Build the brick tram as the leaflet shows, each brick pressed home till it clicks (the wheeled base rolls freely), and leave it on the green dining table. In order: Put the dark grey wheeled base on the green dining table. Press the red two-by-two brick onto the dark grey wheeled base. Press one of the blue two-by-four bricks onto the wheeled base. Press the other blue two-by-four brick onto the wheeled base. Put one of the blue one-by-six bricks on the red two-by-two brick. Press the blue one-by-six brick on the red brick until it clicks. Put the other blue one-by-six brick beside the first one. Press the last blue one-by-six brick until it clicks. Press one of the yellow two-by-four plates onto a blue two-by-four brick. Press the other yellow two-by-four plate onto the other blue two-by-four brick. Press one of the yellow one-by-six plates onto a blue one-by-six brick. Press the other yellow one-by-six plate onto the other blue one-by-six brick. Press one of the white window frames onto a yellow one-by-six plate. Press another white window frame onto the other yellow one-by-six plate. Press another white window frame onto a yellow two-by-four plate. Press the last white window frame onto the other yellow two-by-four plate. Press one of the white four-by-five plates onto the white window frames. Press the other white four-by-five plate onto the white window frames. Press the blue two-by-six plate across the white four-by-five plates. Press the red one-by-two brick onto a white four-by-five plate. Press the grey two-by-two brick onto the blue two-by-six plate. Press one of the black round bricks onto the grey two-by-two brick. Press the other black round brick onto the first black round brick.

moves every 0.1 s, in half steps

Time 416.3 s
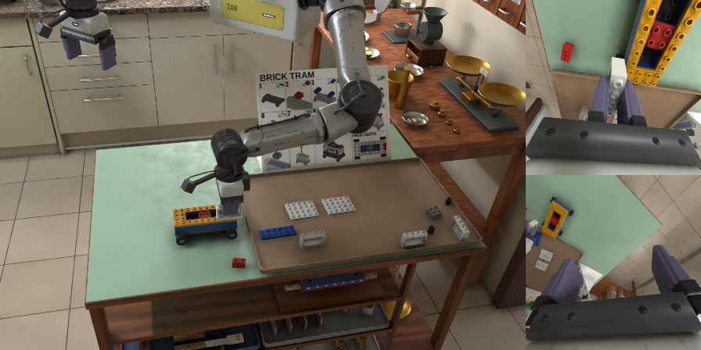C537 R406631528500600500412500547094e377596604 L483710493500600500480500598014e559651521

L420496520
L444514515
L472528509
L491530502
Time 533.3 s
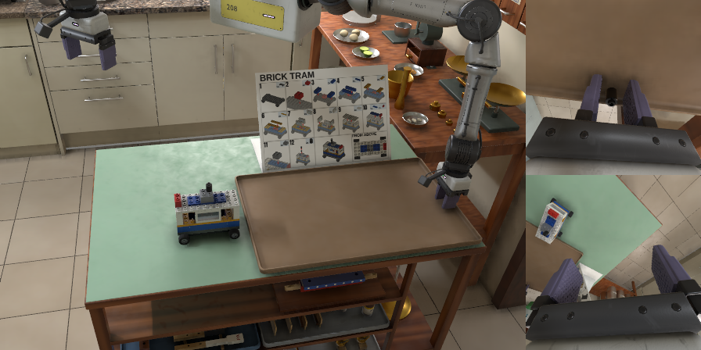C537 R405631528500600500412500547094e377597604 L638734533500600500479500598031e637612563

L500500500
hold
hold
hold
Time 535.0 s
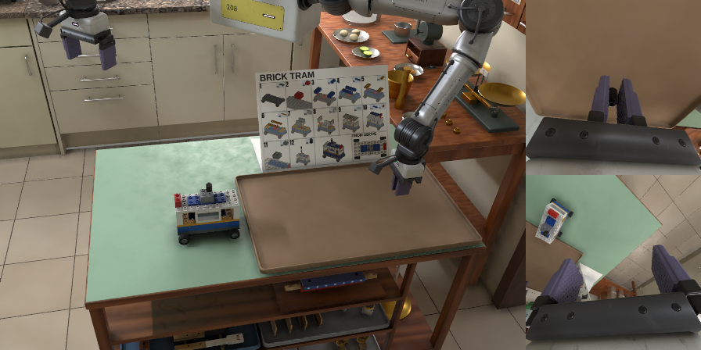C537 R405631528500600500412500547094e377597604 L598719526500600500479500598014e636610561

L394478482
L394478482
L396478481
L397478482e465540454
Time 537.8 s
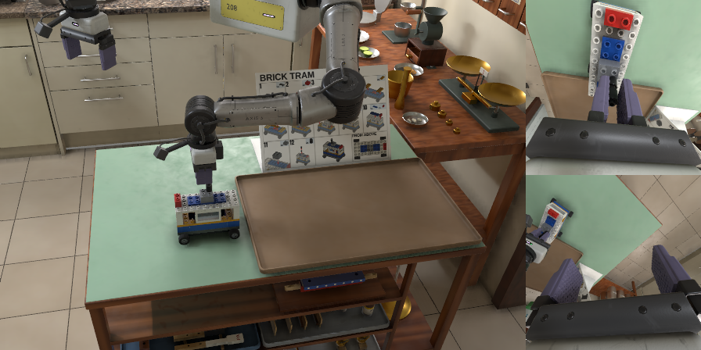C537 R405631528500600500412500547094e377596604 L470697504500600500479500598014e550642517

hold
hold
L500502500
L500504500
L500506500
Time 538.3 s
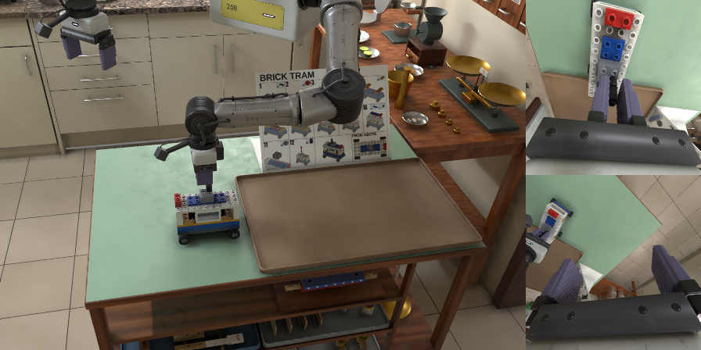C537 R405631528500600500412500547094e377596604 L470697504500600500479500598014e550642517

hold
L501504502
L501504502
L501504502
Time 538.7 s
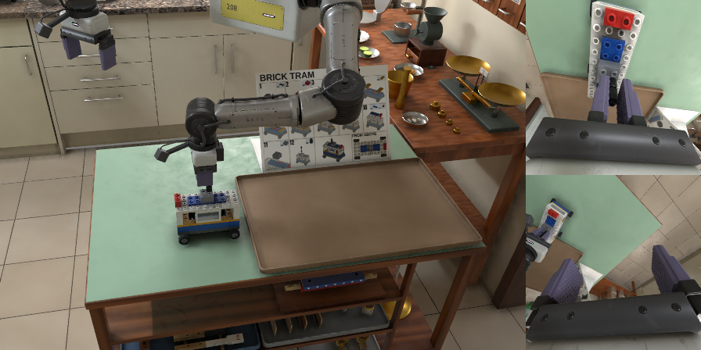C537 R405631528500600500412500547094e377596604 L470698504500600500479500598014e550643517

hold
hold
L501504502
L501506502
L502508503
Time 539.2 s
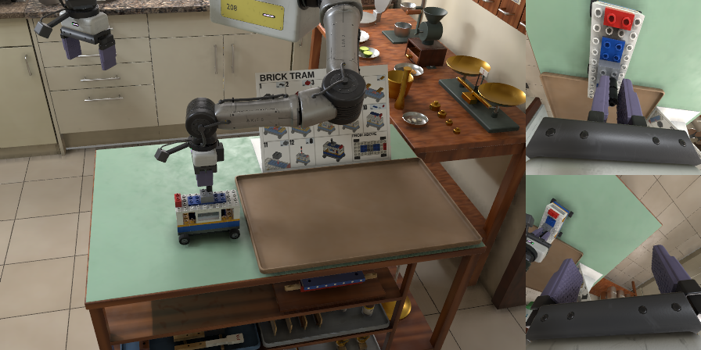C537 R405631528500600500412500547094e377596604 L470698504500600500479500598014e550643517

L502512503
L502510503
hold
L500506503
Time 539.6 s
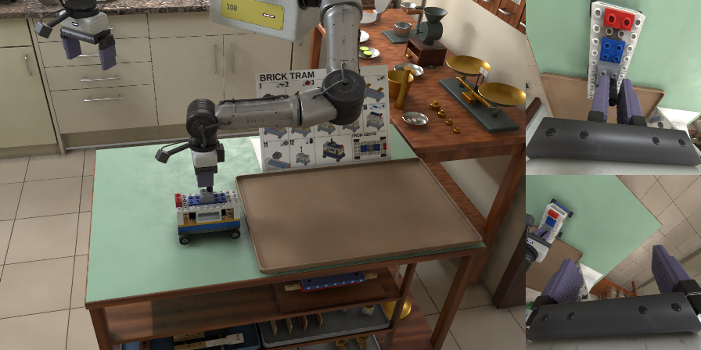C537 R405631528500600500412500547094e377596604 L470699504500600500479500598014e550643517

L498504501
L497502500
hold
L500500500
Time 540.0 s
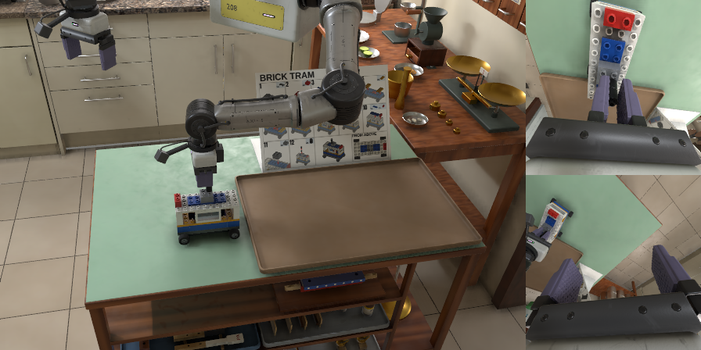C537 R405631528500600500412500547094e377596604 L470699504500600500479500598014e550643517

hold
hold
hold
L500500500500500500536
hold
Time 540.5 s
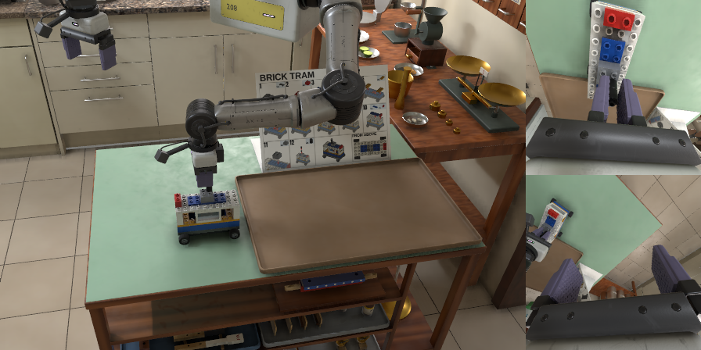C537 R405631528500600500412500547094e377596604 L470699504500600500479500598014e550643517

hold
hold
hold
hold
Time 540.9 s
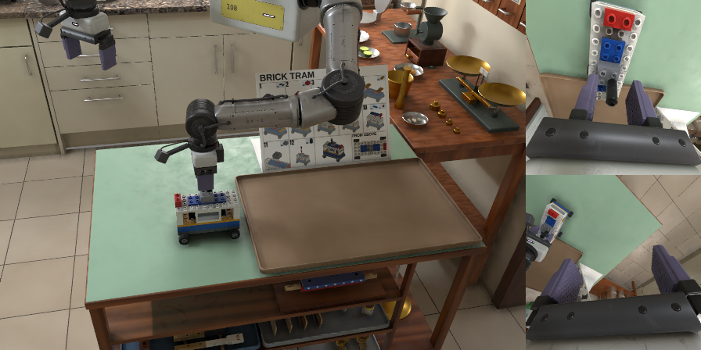C537 R405631528500600500412500547094e377596604 L470699504500600500479500598044e550643517

hold
hold
L500492500
L500478500
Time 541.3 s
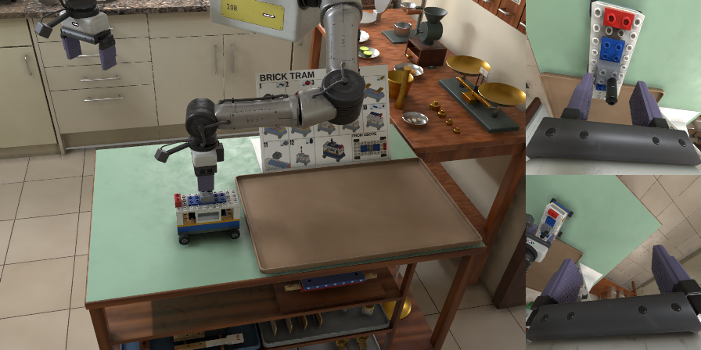C537 R405631528500600500412500547094e377596604 L470698504500600500479500598050e550643517

L500460500
L500444500
L500434500
L502432499
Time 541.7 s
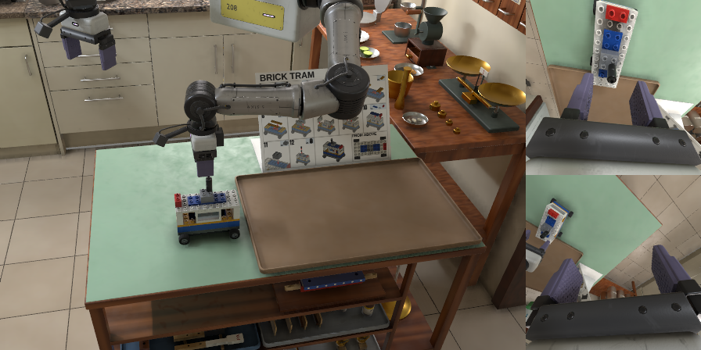C537 R405631528500600500412500547094e377596604 L470686504500600500479500598050e551638516

L500442500
L500458500e500474493
L498476501
L500490500
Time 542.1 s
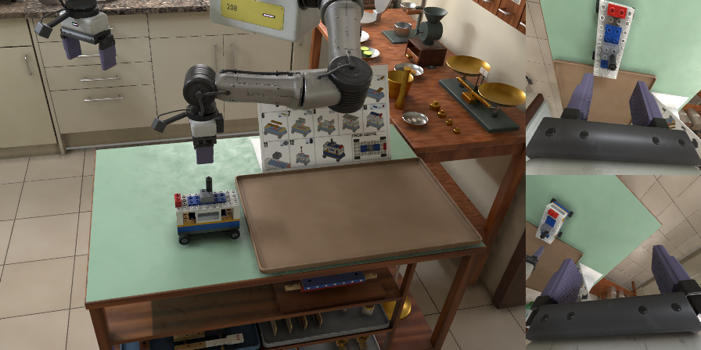C537 R405631528500600500412500547094e377596604 L470678504500600500479500598050e551633514

hold
L500500500
hold
hold
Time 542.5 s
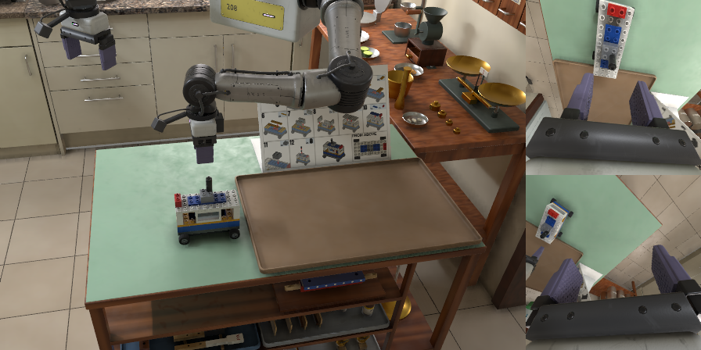C537 R405631528500600500412500547094e377596604 L470678504500600500479500598050e551633514

hold
hold
hold
hold
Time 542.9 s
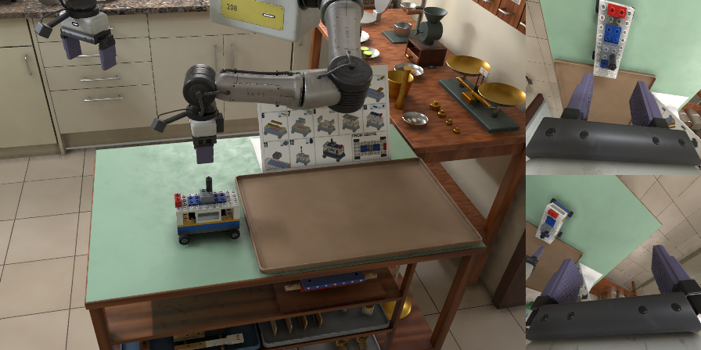C537 R405631528500600500412500547094e377596604 L470678504500600500479500598050e551633514

done
